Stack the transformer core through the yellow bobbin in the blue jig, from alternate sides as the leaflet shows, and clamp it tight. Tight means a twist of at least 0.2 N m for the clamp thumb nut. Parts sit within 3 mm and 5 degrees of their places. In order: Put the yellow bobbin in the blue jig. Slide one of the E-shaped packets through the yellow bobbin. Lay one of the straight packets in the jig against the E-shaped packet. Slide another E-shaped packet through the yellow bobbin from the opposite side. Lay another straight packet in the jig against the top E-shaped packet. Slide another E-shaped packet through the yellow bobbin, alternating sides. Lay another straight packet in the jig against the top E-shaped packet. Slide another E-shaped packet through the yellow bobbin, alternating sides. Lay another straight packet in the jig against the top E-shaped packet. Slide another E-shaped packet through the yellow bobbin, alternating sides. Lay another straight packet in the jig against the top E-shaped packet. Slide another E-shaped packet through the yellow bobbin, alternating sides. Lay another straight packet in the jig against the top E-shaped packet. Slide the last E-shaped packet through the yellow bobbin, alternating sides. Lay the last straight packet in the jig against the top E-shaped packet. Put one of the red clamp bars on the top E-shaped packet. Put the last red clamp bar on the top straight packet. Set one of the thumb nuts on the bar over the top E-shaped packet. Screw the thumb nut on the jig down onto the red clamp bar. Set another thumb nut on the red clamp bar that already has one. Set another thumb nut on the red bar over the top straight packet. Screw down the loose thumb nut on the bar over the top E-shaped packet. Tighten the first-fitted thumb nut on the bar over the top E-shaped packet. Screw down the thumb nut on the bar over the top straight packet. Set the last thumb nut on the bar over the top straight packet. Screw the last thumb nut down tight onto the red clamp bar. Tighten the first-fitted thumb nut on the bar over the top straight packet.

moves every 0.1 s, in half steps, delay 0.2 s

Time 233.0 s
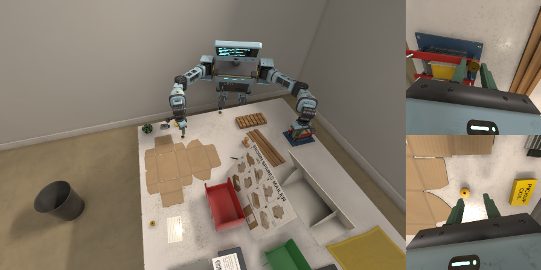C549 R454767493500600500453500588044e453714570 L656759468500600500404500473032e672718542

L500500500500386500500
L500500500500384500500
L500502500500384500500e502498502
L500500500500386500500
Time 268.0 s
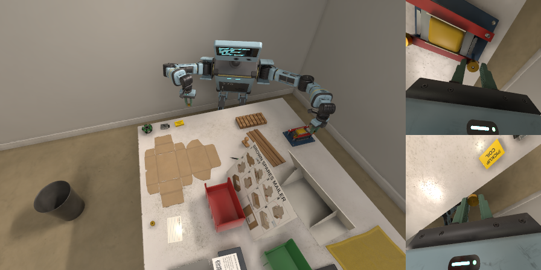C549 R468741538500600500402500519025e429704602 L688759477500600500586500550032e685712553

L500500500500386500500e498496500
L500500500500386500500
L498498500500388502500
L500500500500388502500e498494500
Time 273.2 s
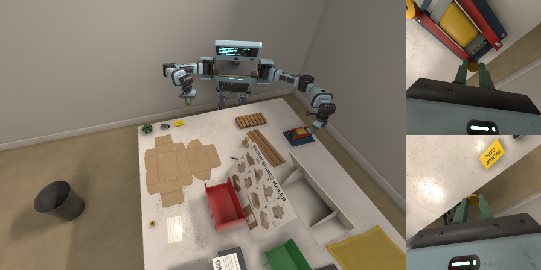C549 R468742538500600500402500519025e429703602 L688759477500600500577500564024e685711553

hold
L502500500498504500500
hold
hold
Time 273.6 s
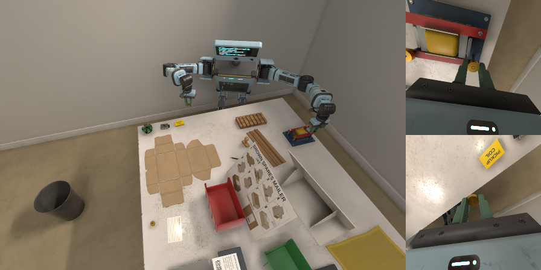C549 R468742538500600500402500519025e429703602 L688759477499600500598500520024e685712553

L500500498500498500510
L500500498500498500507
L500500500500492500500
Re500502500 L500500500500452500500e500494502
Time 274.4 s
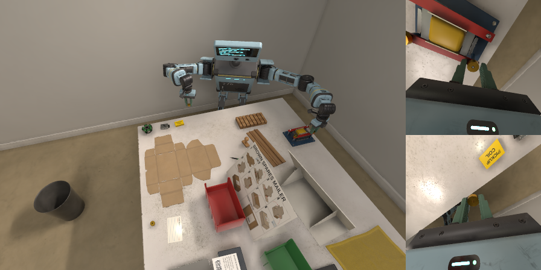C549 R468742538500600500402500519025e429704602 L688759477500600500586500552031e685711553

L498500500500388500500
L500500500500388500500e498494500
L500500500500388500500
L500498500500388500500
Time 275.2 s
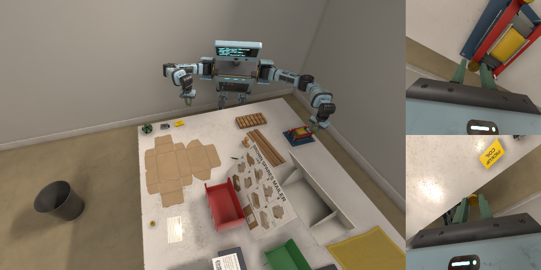C549 R468742538500600500402500519025e429704602 L688759477500600500436500577031e685711553

L500502500500388502500
L500498500500388500500
L500498500500388500500
L500500500500386500500e500496504
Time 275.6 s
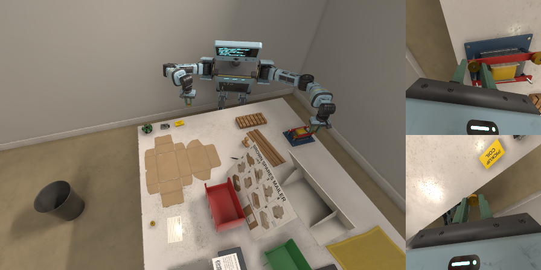C549 R468742538500600500402500519025e429704602 L688760477500600500400500502031e685710553

L500502500500388500500
L500500500500388500500
L500500500500386500500e498492502
L500500500500388500500
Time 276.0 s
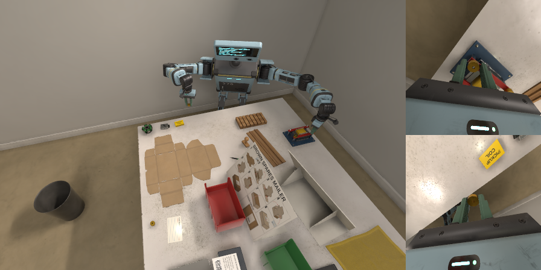C549 R468741538500600500402500519025e429703602 L688759477500600500433500426031e685709553

L500498500498388500500
L500502500498388500500
L500500500500386500500e498496500
L500500500500386500500
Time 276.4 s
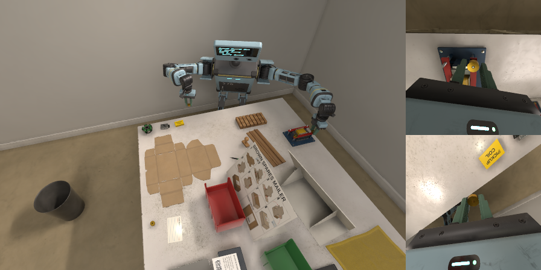C549 R468742538500600500402500519025e429704602 L688759477500600500513500401031e685709553

L500498500500396500468
L500500500500436500500
L500500500500478500500
hold
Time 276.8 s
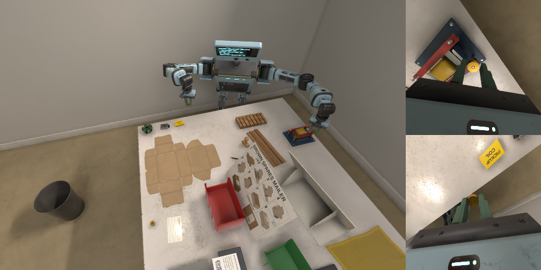C549 R468742538500600500402500519025e429704602 L688759477500600500582500443026e684709553

L500500500498508500500
L500500500498548500500e504496504
L500500500500590500500
L500500500500610500500
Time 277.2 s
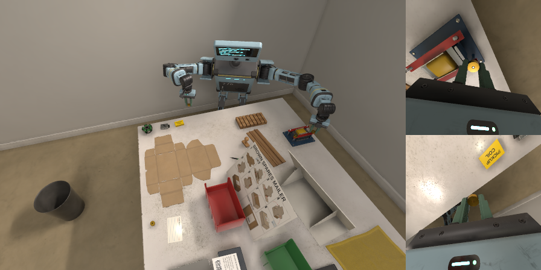C549 R468742538500600500402500519025e429704602 L688759477500600500586500450024e685709553

L500500500500612500500e500500500
L500500500500614500500
L500502500500614500500
L500502500500612500500
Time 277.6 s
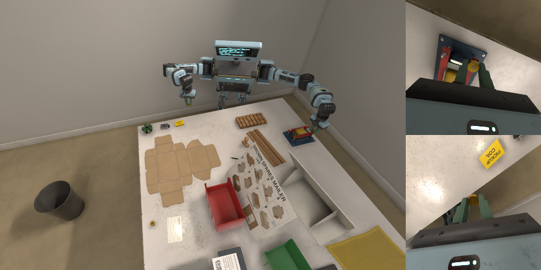C549 R468742538500600500402500519025e429704602 L688759477500600500528500404024e685709553

L500502500500612500500e500500502
L500502500500612498500
L500502500500614498500
L500502500500612500500e500502500
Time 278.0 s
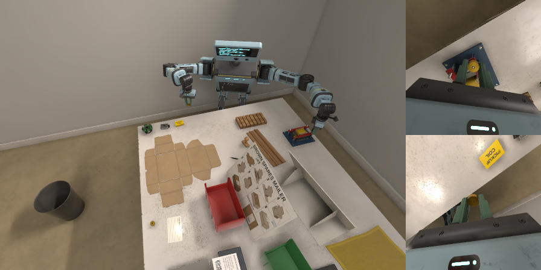C549 R468741538500600500402500519025e429704602 L688759477500600500446500416024e685709553

L500502502502614500500
L500502502500612498500
L500502502500612498500e502500500
L500502502502614498500
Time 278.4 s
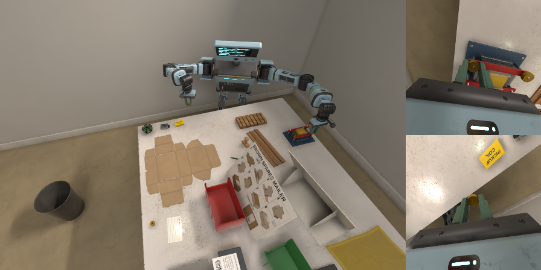C549 R468742538500600500402500519025e429704602 L688759477500600500403500476024e685710553

L502502500502614498500
L502502500500614498500e500500500
L502502500500612500500
L502502500500612500500
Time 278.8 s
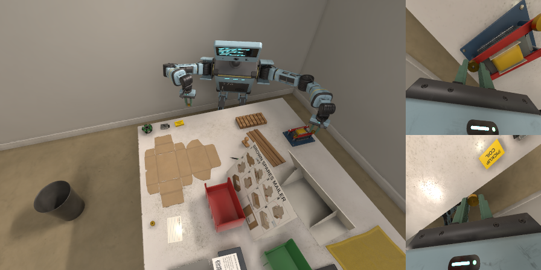C549 R468742538500600500402500519025e429704602 L688759477500600500426500567024e685711553

L502502500500612498500
L502502500500614498500e500498502
L502502500500614500500
L502502500500612500500
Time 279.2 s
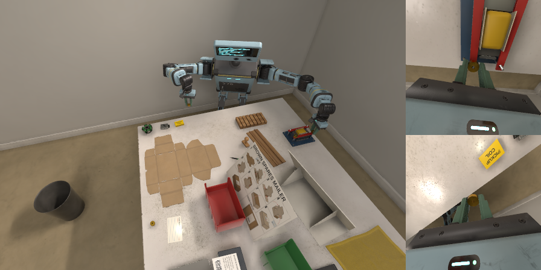C549 R468742538500600500402500519025e429704602 L688759477500600500501500600024e685711553

L502502500500612500500
Re500502500 L502502500500612500500e500498500
L502502500500606500500
L502502500500566500500
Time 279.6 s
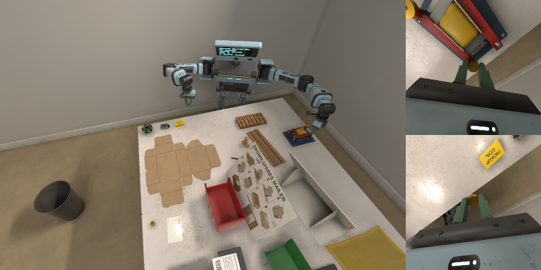C549 R468742538500600500402500519025e429703602 L688760477500600500577500564024e685712553

hold
hold
L500502500500500500500
L500502500500500500510
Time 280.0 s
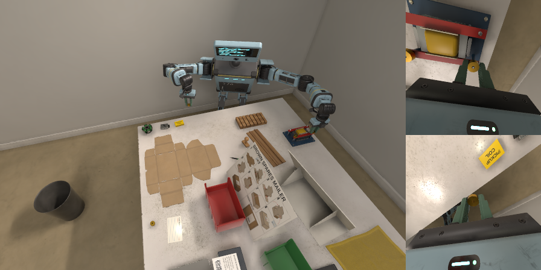C549 R468742538500600500402500519025e429704602 L688760477500600500598500519024e685711553

L500502500500500500508
L500500498
hold
L500498500500492500500
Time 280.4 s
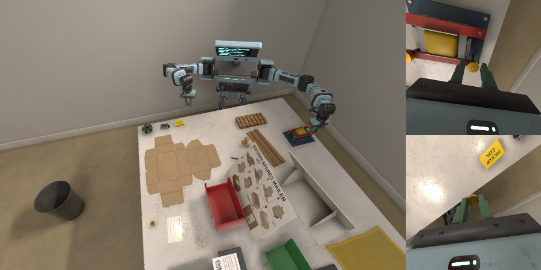C549 R468742538500600500402500519025e429704602 L688760477500600500598500519034e685711553

L500500500500452500500
L500500500500410500500e500498502
L500500500500392500500
L500498500500388500500
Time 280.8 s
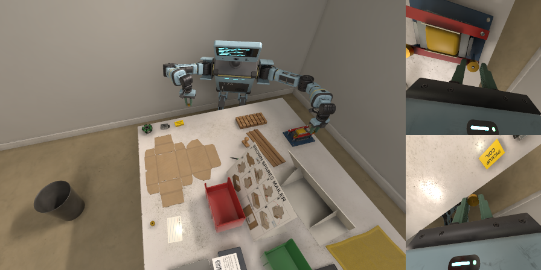C549 R468742538500600500402500519025e429704602 L688760477500600500594500534032e685712553

Re500500500 L500500500500386500500e500494502
L500500500500388500500
L498500500500388500500
L500502500500388500500
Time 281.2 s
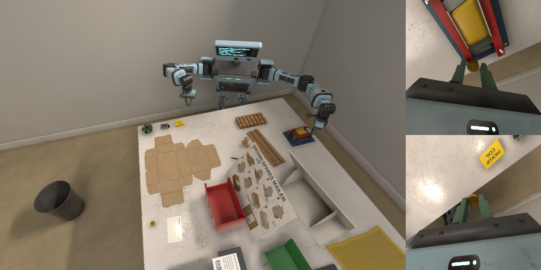C549 R468742538500600500402500519025e429704602 L688760477500600500547500588032e685711553

L500500500500388500500e498494500
L500500500500386500500
L500498500500388500500
L500500502500388500500
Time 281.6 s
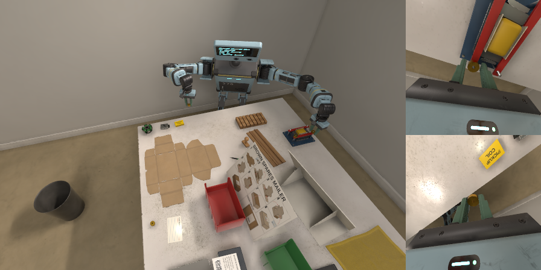C549 R468742538500600500402500519025e429704602 L688760477500600500454500589032e685711553

L500500502500388500500e500496502
L500500500500386502500
L500500500500388502500
L500502500500388500500e498492500
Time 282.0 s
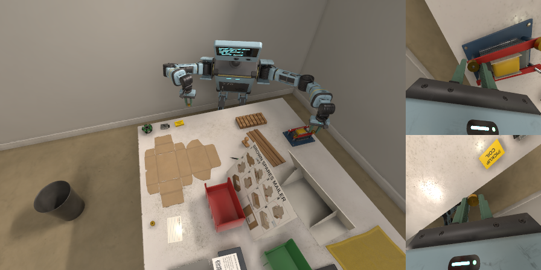C549 R468742538500600500402500519025e429704602 L688760477500600500406500534032e685710553

L500500500500388500500
L500498500500386500500
L502500500500388500500
L500500500498386500500e502496500
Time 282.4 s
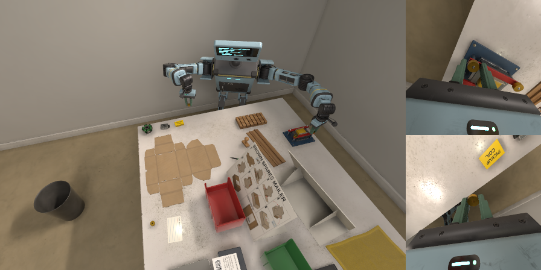C549 R468741538500600500402500519025e429703602 L688760477500600500413500451032e685709553

L500500500500388500500
L500500500500388500500
L500500500500388500500e500498504
L500500500498388500500
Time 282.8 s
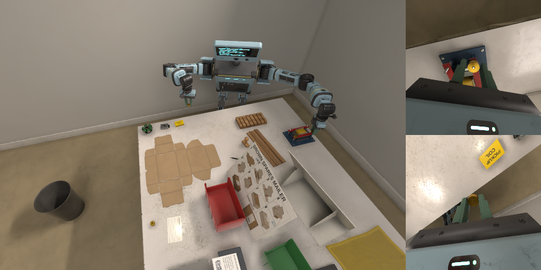C549 R468742538500600500402500519025e429704602 L688760477500600500491500400032e685709553

L500500500498386500500
L500500500500394500468e498496500
L500500500500434500500
hold
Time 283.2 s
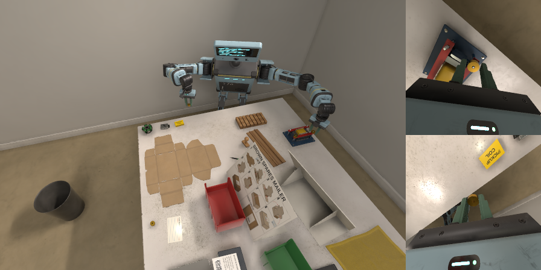C549 R468742538500600500402500519025e429704602 L688760477500600500569500428032e685709553

hold
L500500500500508500500
L500500500500550500500
L500500500500594500500e500498500
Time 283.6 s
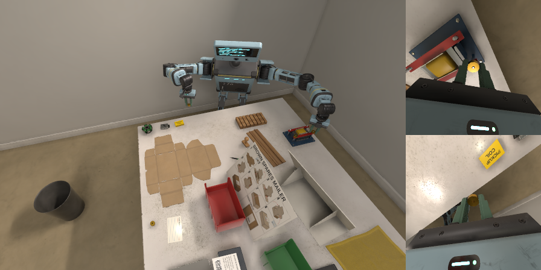C549 R468742538500600500402500519025e429704602 L688760477500600500587500451024e685708553

L500500500500612500500
L500500500500616500500
L500500500500618500500
L500500500500618500500e500500502
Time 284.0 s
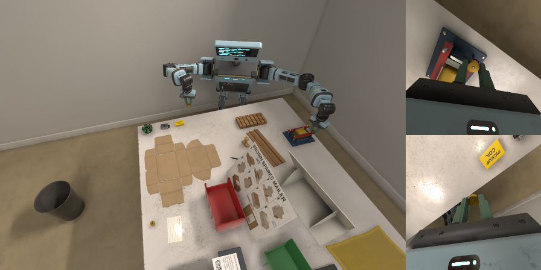C549 R468742538500600500402500519025e429704602 L688760477500600500546500411024e685709553

L500500500500618500500
L500500500500616500500
L500500502500616498500e502500500
L500500502500616498500
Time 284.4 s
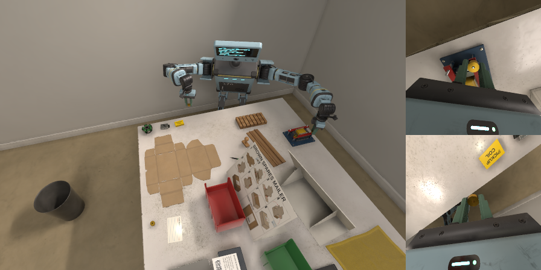C549 R468742538500600500402500519025e429704602 L688760477500600500460500409024e685709553

L500500502500618500500
L500500502502616500500e496498498
L500500502502616498500
L500500502500616498500
